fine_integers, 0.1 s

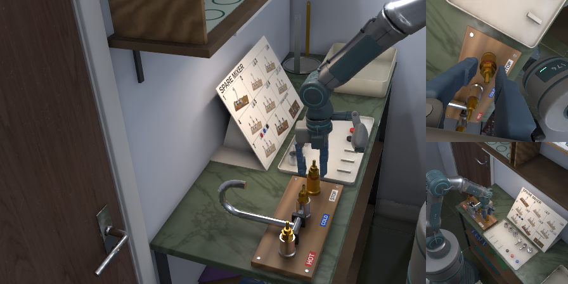R 392 192 92, -6 -4 -100, -77 -63 7, 38. Base. Camera -363 1015 924, 70 -45 -55, -58 -81 -8
39229,19174,9226,27817,-13183,-521,3792,0,0,0

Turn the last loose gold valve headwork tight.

40024,18778,9300,30231,-5388,-261,3791,-9,3,3
